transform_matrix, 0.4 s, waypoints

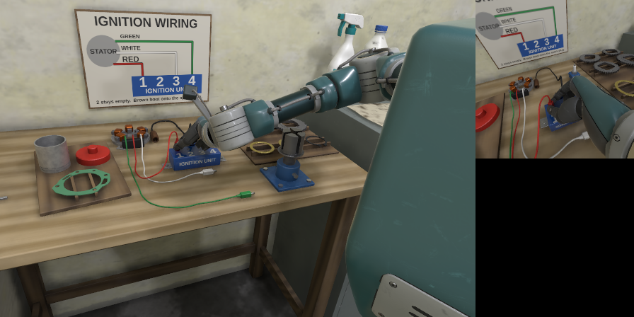R 621 -186 55, 66 29 -70, 48 -87 9, 0, tips 18 39 124, 17 59 125, 6 45 63, -10 43 56, -22 42 51. Base. Camera 59 288 427, 55 -68 -48, -75 -65 8
matrix: 0.584 0.477 0.656 0.621 0.393 -0.874 0.286 -0.186 0.710 0.091 -0.698 0.055; gripper: 0.000; thumb: 0.018 0.039 0.124; index: 0.017 0.059 0.125; middle: 0.006 0.045 0.063; ring: -0.010 0.043 0.056; little: -0.022 0.042 0.051
base: 0.000 0.000 0.000

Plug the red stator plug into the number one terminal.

matrix: 0.602 0.479 0.639 0.622 0.371 -0.876 0.308 -0.186 0.707 0.052 -0.705 0.057; thumb: 0.015 0.062 0.114; index: 0.021 0.032 0.113; little: -0.021 0.041 0.051
base: 0.000 0.000 0.001
